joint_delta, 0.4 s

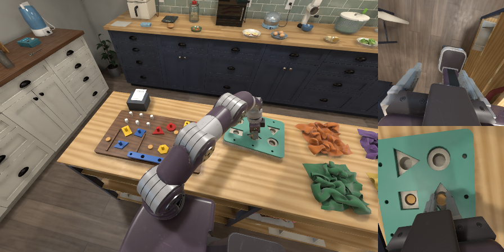R joints 123 59 13 54 -25 46 77, -306 -636 55, -34 3 -94, 6 100 0, 25. L joints 10 0 15 129 0 36 -10, 315 231 187, 0 0 -100, 0 -100 0, 94. Torso joints 722. Base. Head -78 51. Camera -46 -76 752, 13 -61 -78, -98 -21 0

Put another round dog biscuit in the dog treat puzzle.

R500501500499500503505519 B500500500
